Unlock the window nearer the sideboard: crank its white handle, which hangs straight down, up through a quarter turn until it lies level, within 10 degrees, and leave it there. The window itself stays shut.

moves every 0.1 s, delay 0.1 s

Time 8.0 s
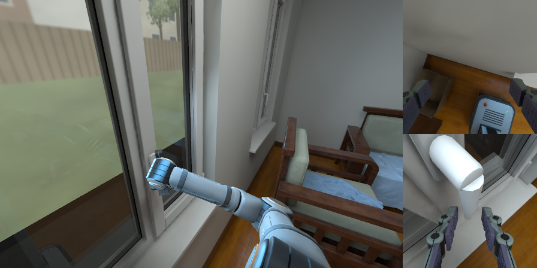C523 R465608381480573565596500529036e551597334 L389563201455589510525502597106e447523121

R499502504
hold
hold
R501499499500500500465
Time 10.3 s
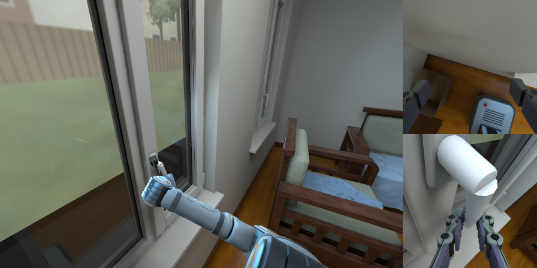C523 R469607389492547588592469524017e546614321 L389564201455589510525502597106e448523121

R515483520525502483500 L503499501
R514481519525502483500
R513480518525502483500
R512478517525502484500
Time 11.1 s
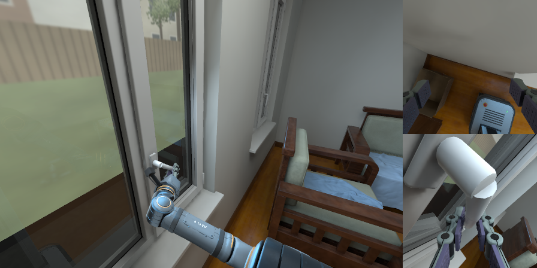C523 R474600397500501600577436501017e548619312 L389564200455589510525502597106e447523121

R507473510526502484500
R506472508526502484500
R505471507525502484500
R504470505525503485500
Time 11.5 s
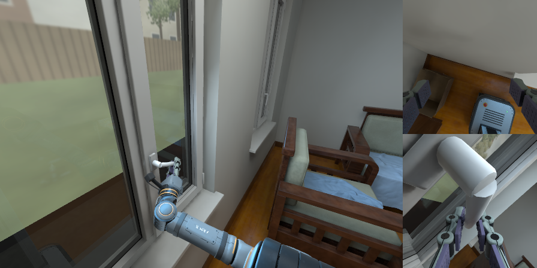C523 R475594399497474597566427482017e551618312 L389563200455589510524502597106e447523120

R503470504525503485500
R502470502524503486500
R500472501522502487500
R500475500519502489500
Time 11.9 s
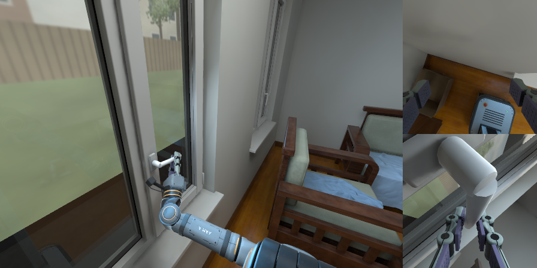C523 R475589400493456590556424467017e553616313 L389563200455589509524502597106e447523120

hold
hold
R499485499
hold
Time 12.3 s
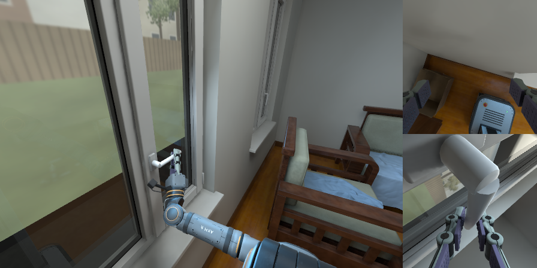C523 R475587400490448585551424460018e553615314 L389563200455589509524502597106e447523120

hold
hold
R500492499499502503522
R500497499493502507530
R500499499493502507500
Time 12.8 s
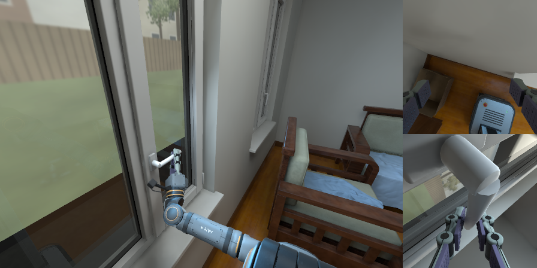C523 R475587400491450586552424461017e552616314 L389563200455589509524502597106e447523120

R500499499496502504500
R501501499
hold
hold
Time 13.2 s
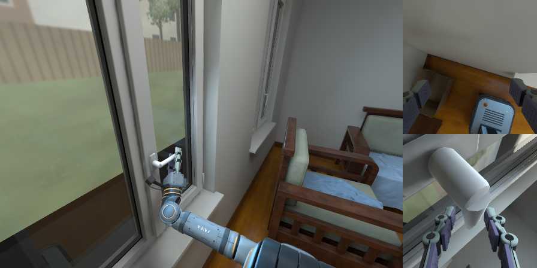C523 R475587401495454589556425465048e551617314 L389564201455589510525502597106e447523121

R501499498500500500514
R502501493
R504504486
R507509476
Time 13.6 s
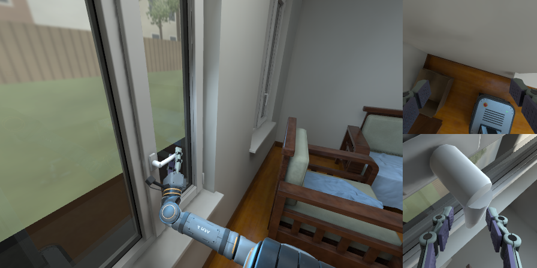C523 R475587400495454589556425465052e551617313 L389564201455589510525502597106e447523121

R511513467499500500500
R518513462496500500500
R525512460492500500500
R531509463490500500500
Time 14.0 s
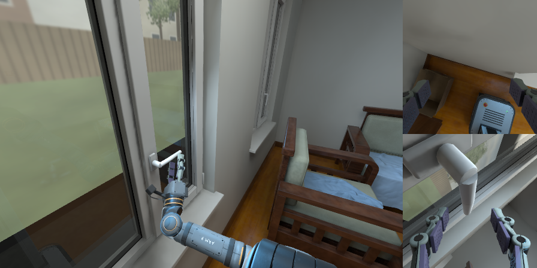C523 R479591390494457590555424467062e559617308 L389564201455589510524502597106e447523121

R534506468489500499500
R530503475489501499500
R524502482490501499500
R515501490493501500500
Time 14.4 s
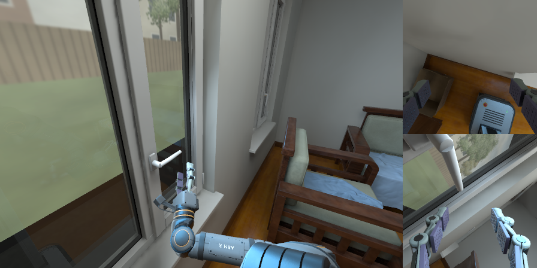C523 R489594380494468595555420477062e573602315 L389564201455589510525502597106e446523121

hold
hold
R502498499
hold
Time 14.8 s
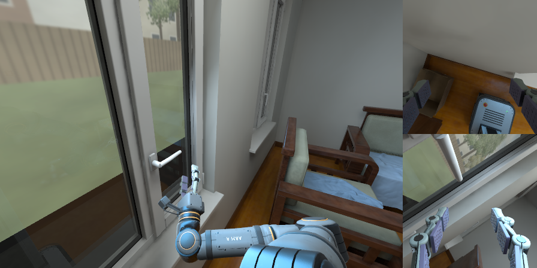C523 R491594378494473596554418480062e575596319 L389564201455589510525502597106e447523121

hold
hold
hold
hold
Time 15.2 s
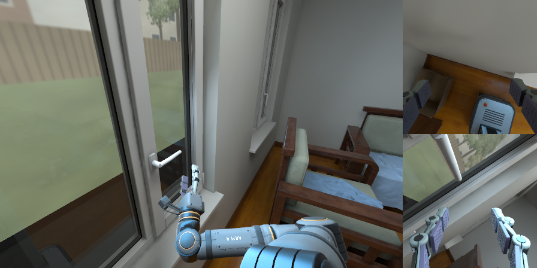C523 R492594378494473596554419480062e575596319 L389564201455589510525502597106e447523121

hold
hold
hold
hold
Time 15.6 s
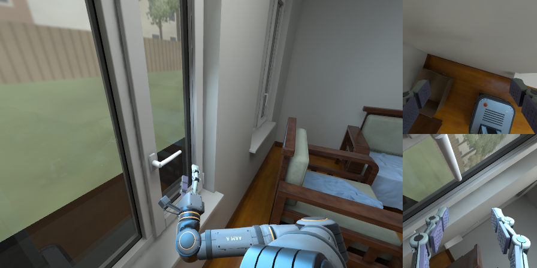C523 R492594378494473596554419480062e575596319 L389564201455589510525502597106e447523121

hold
hold
hold
hold
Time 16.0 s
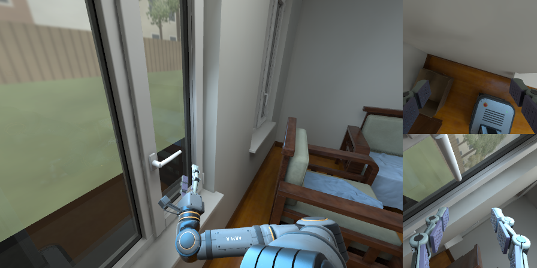C523 R492594378494473596554419480062e575596319 L389564201455589510525502597106e447523121

done
